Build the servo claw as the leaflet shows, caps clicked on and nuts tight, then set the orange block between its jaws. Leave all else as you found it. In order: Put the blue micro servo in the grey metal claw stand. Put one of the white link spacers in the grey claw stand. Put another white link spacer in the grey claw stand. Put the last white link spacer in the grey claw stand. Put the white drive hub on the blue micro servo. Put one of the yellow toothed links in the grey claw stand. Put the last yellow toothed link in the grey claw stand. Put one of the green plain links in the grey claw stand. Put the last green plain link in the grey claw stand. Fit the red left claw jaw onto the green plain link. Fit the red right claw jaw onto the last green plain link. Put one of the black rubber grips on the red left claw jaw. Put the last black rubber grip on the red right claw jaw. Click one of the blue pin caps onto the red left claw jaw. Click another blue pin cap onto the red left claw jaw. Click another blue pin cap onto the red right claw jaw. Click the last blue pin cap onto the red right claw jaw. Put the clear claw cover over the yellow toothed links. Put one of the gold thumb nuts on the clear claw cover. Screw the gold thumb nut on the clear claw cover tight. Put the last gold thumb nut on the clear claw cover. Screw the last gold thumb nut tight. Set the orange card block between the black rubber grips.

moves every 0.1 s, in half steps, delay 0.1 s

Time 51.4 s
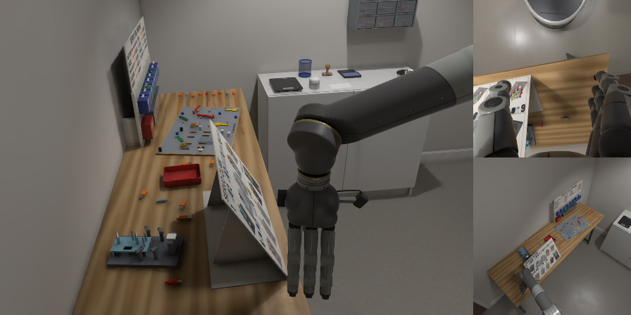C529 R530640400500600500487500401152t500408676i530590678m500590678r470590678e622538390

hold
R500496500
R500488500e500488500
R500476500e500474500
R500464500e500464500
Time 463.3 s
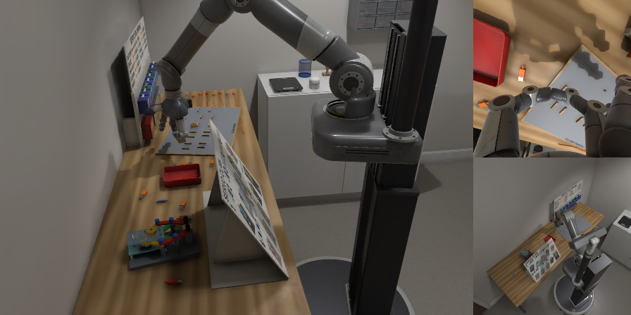C529 R437663577500600500446500584000t500488657i530615665m500506659r470616664e504528544

R487490392500438500500i500492505r500492505e507484472
R489492391500436500500i500492505r500492505
R487490392499434499500i500492505r500492505
R489492393500432497500i500492504r500492505
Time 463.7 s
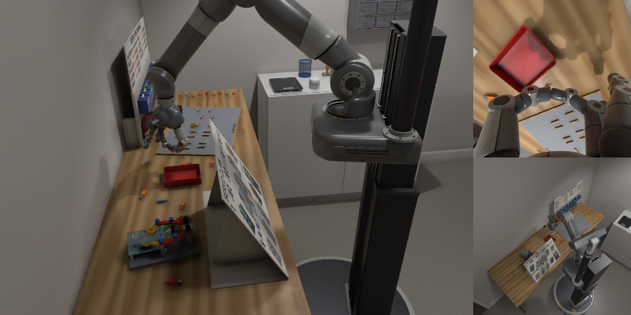C529 R434661552500600500413500549000t500488657i530606671m500506659r470606671e506525538

R489492393500430500500i500494503r500493504
R489492393499430499500r500496502
R487490392499428499500i500496502
R487490392500426500500r500498500
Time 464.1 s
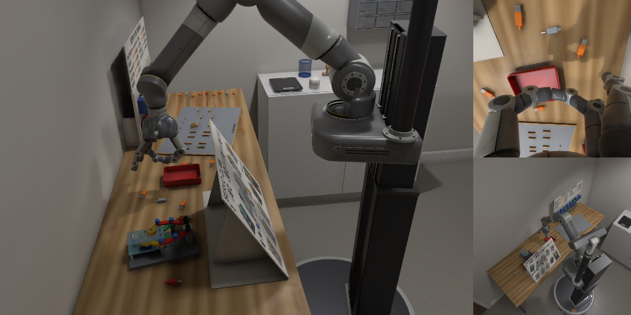C529 R432659529501600500400501496000t500488657i530599675m500506659r470599675e505525531

R490492392500424500500r500498501
R490492392499422499500i500498501r500497501
R489492393500422500500r500497501
R487492392500422500500
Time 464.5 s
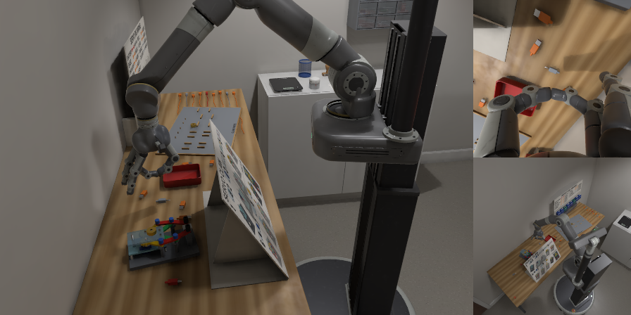C529 R430658507501600501416502446000t500488657i530596676m500506659r470597676e503526526

R489490391500422500500i500499500
R489492393500422500500
R489492393500422500500
R489492393500422500500
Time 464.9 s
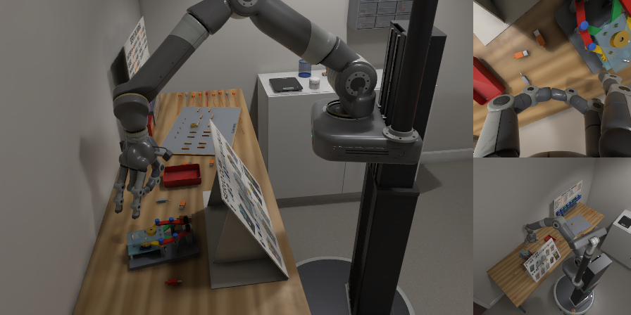C529 R427656480501600502469502405000t500488657i530594676m500506659r470594676e499533516

R489492393501422501500
R490492395501424501500
R490494401500428500500
R490504422500442500500
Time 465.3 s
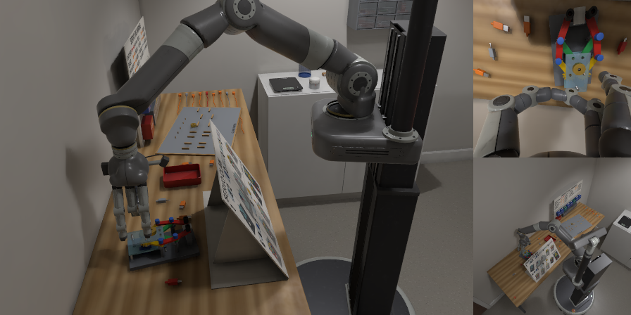C529 R425654460500600503521503402000t500488657i530594676m500506659r470594676e497539508

R494516446499460501500
R497522473499478501500
R499520490
R501514499
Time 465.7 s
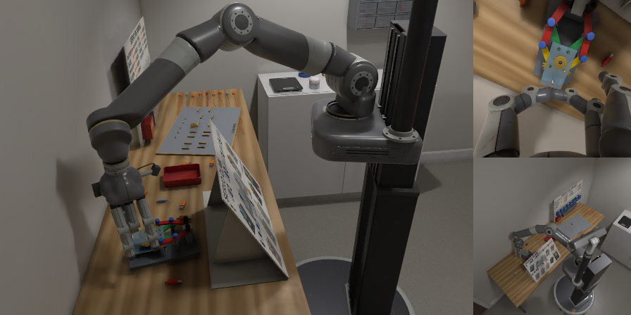C529 R424657447499600503552503414000t500488657i530594676m500506659r470594676e494546502

R500508500
hold
R500502500
hold
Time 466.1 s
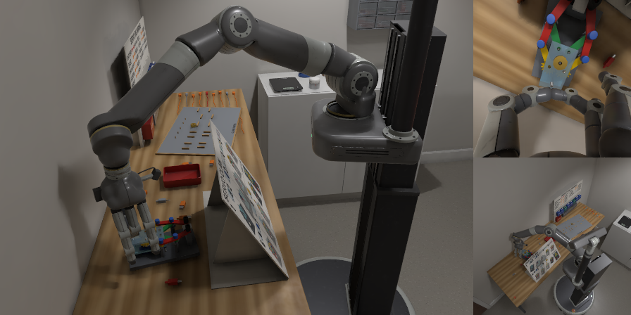C529 R424659446499600503552503415000t500488657i530594676m500506659r470594676e494547501

hold
R501500501
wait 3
R502498517500512500500t500504497i500503499m500492495r500503499
R506496538500528500500t500496499i500515492m500503498r500514493
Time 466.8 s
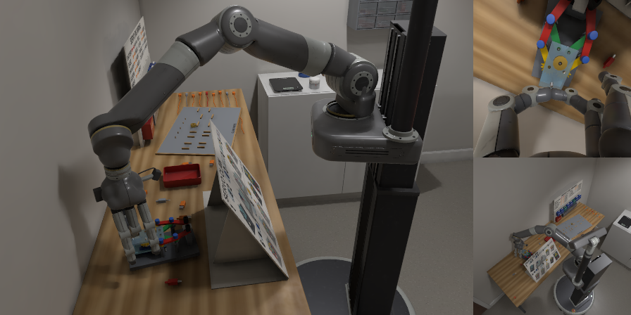C529 R424659447499600502552503414000t500488657i530594676m500506659r470594676e494547501

R509494565500544500500t500488500i500524486m500515500r500519489
R511494585500558500500t500485502i500521486m500519501r500521487
R512492598500570500500i500515489r500518487
R514490607499576499500t500493501i500506495r500512490
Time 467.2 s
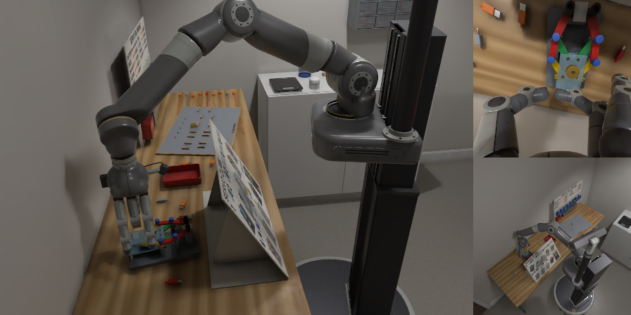C529 R425658460499600503522503402014t500479657i530617664m500517659r470612667e496540508

R517490610499578499500i500508493
R517490612500578500500t500498499i500504496
R515490611500578500500
R515490608499578499500i500501499
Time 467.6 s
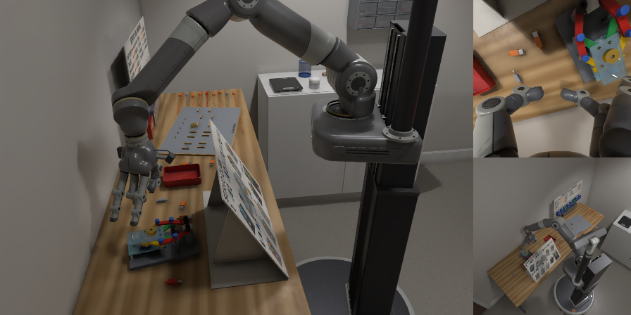C529 R429656487500600502456502410029t500473658i530624658m500525660r470624657e502528521

R517492610499578499500
R515492611501578499500
R514492610501578499500
R515490608500578500500e518482538
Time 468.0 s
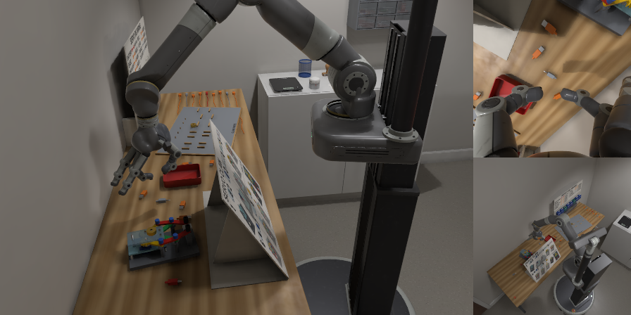C529 R432654511501600501412502452030t500472657i530625657m500525660r470624657e507522528

R517492610500578500500
R517490612500578500500
R515492608500578500500
R515490608500578500500
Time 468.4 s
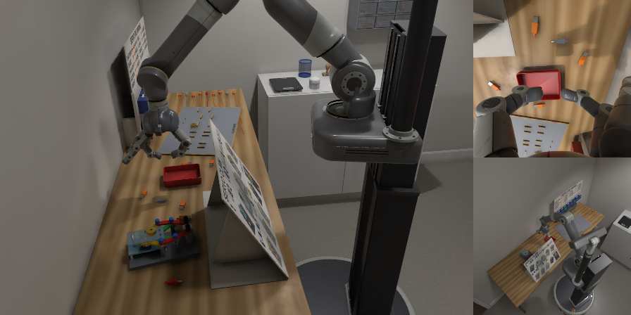C529 R436652533501600500400501504030t500472657i530625657m500525660r470624657e510520534

R517492610500578500500
R517492612500578500500
R517492610501578499500
R515492608503578500500
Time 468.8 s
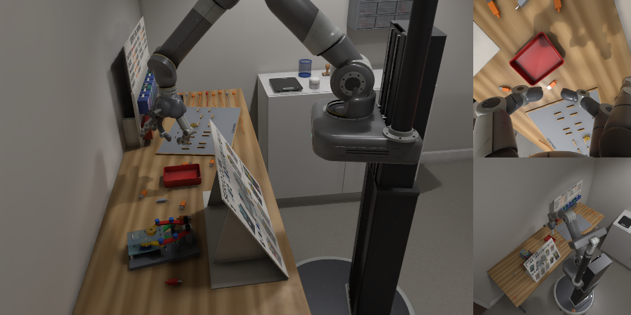C529 R439650557501600499421501561030t500472657i530625657m500525660r470624657e512518539

R514492610501576501500
R517492610500576500500
R515492608501576499500
R514492601503572500500
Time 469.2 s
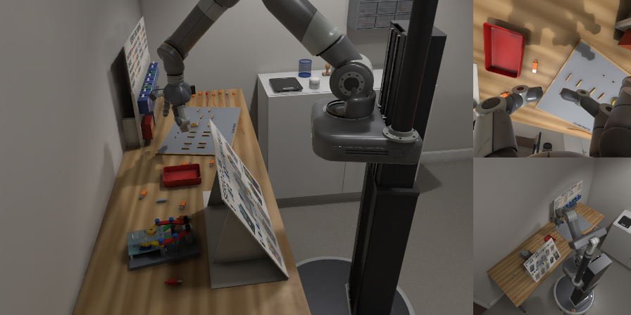C529 R443648585500600499477501597030t500472657i530625657m500525660r470624657e511521546

R513492585501562501500
R509494568501548501500
R507496548501532499500
R503498527501520499500
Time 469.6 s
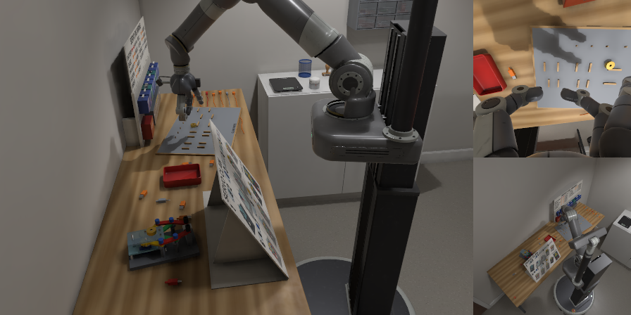C529 R445647601500600499518501598030t500472657i530625657m500525660r470624657e510524550

R502498514501512501500
R502500509501506501500
R503500506
R500500503
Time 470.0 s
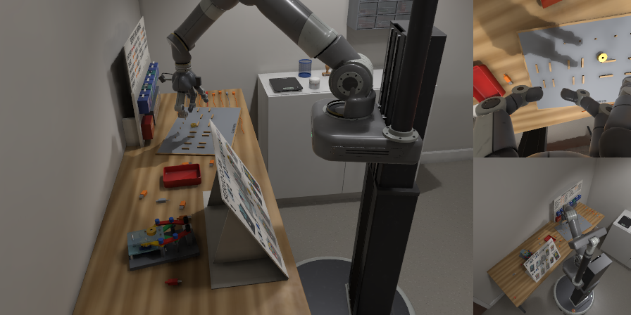C529 R445647606500600500529500596030t500472657i530625657m500525660r470624657e509525551

R500500500500500500500
R500500500
hold
hold
R499508514500490500500
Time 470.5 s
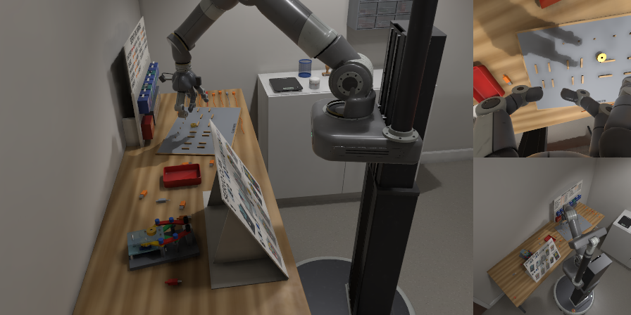C529 R445647606500600500530500596030t500472657i530625657m500525660r470624657e509525551

R500516533500478500500
R499528552499466499500
R499536566497456500500
R498544581499446501500
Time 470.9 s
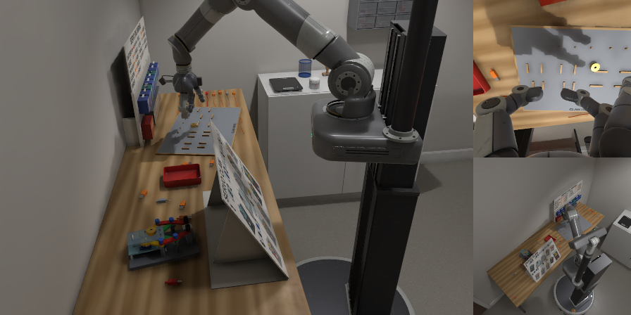C529 R445653616501600499505501600030t500472657i530625657m500525660r470624657e507532560

R499548591499440501500
R499550591499440501500
R498546583499446501500
R497536568499456501500
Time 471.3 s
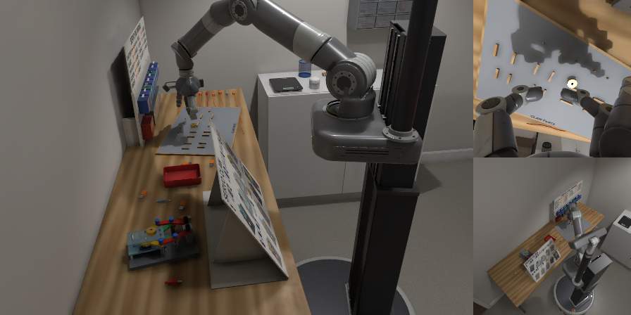C529 R445662634501600497465503594030t500472657i530625657m500525660r470624657e507544573

R498528551500466500500
R500518533501476501500
R499510520501486501500
R499504514501492501500
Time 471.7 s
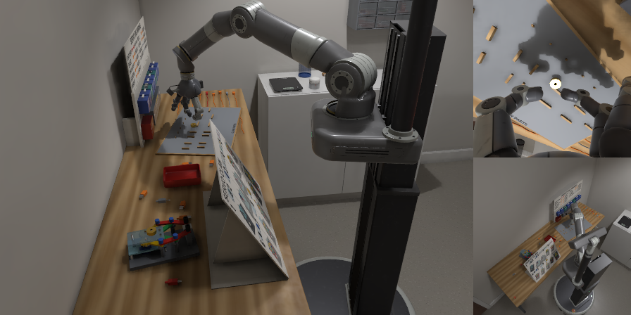C529 R444668644502600497444504583030t500472657i530625657m500525660r470624657e507556583

R500504508
R500502503500498500500
R500500500
R500500500
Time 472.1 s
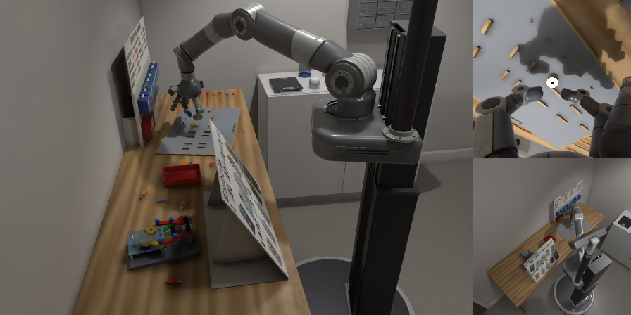C529 R444668645502600497441503581030t500472657i530625657m500525660r470624657e507558584

hold
hold
R499510499500490500500
R497522500500482500500
R499532501500484500500
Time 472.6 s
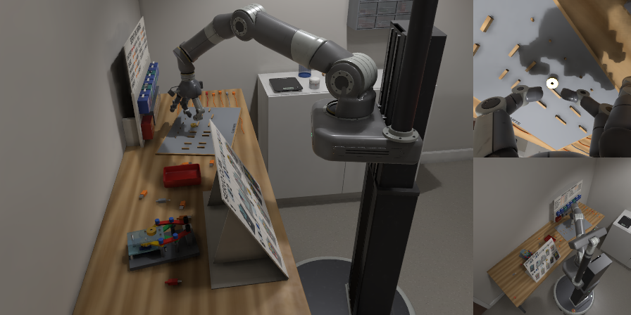C529 R444671645502600497436503577030t500472657i530625657m500525660r470624657e507560585

R499534501501488501500
R500528500
R500516500500498500500
R500508500
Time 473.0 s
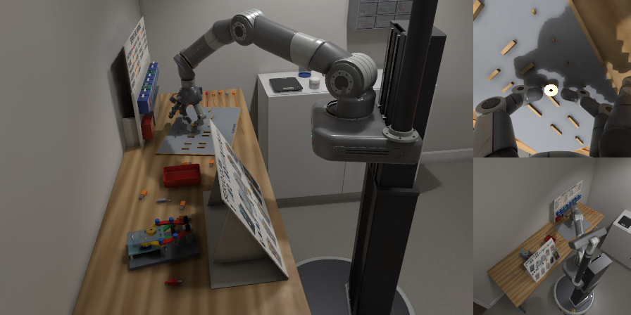C529 R444676645502600498432503573030t500472657i530625657m500525660r470624657e506563586

hold
hold
Rt500504501m500496500
Rt500505501m500495500
Rt500505500m500495500
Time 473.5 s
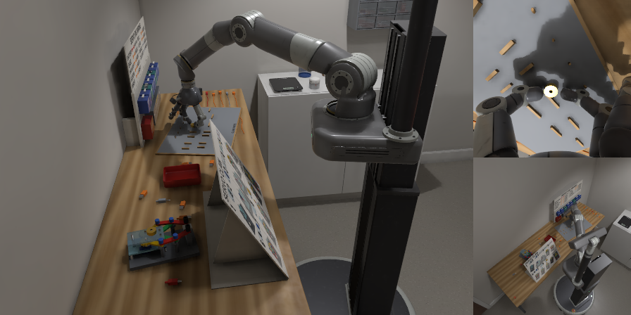C529 R444677645502600498431503573025t500474658i530625657m500523660r470624657e506564586

Rt500504500m500495500
Rt500503500m500495500
Rt500499500m500495500
Rt500500499i500499501m500498499r500500501
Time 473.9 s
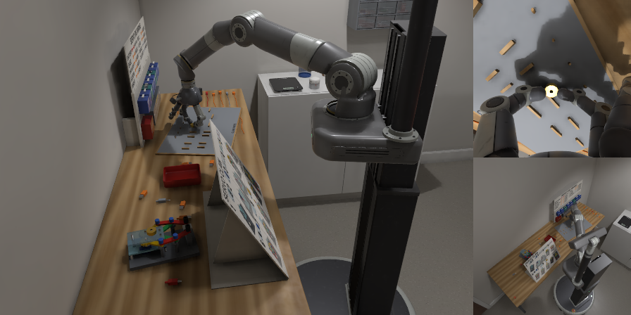C529 R444677645502600498431503573018t500477659i530625657m500519661r470624657e506564586

Rt500502498i500496503m500496497r500498502
Ri500495505r500495505
R500494500t500504498i500494505m500495498r500493506
R500486500i500493506r500493506
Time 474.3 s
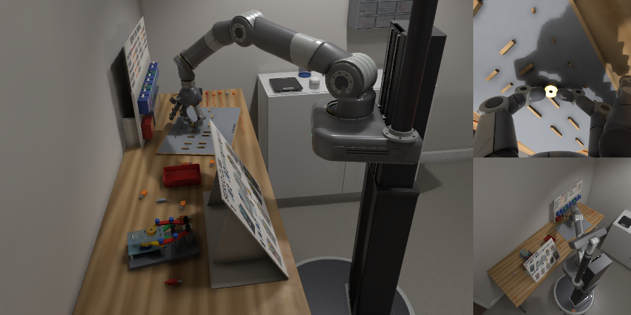C529 R444677645502600497431503573017t500477658i530620661m500517659r470621660e506564586

R500476500i500495504r500496503
R500472500t500504499i500496503m500494498r500496503
R500470500t500505498i500497502m500493497r500496503
R500474500t500506498i500496503m500492497r500494504
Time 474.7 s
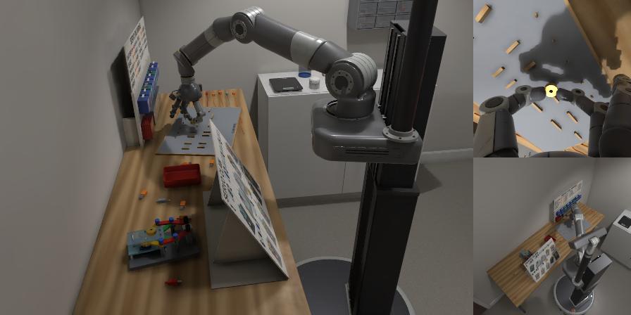C529 R444671645502600498431503573016t500477658i530614666m500517660r470615665e507560585

R500484500t500506497i500495503m500491496r500494504
Rt500507497i500494504m500490495r500494504
Ri500495503m500489495r500493504
Rt500508496i500494504m500488494r500493504
